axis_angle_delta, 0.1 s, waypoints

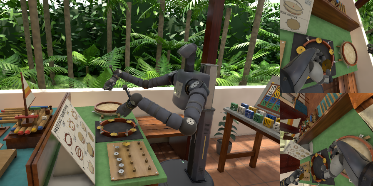R 635 -210 219, -7 97 -21, 82 -6 -56, 35, tips 15 13 110, 15 81 111, 6 44 74, -10 40 66, -21 39 59. L 538 137 156, -25 -90 -37, -83 0 56, 22, tips 17 -21 107, 17 -71 108, 6 -44 65, -10 -42 58, -21 -41 53. Base. Camera 652 1300 581, -17 -95 -26, -99 17 4

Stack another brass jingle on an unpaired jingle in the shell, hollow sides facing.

right position: 1.7 -7.5 0.9; rotation: -0.30 0.95 -0.07 15.0; gripper: 3.5; thumb: 0.0 0.0 0.0; index: 0.0 0.0 0.1; middle: 0.0 0.0 -0.1; ring: 0.0 0.0 0.0; little: 0.0 0.0 0.0
left position: -1.0 0.6 -0.9; rotation: 0.84 -0.46 -0.30 13.7; gripper: 0.7; thumb: 0.0 -0.4 -0.1; index: 0.1 0.4 -0.2; middle: 0.0 0.1 0.1; ring: 0.0 0.1 0.0; little: 0.0 0.0 0.0
base: 0.0 0.0 -0.1
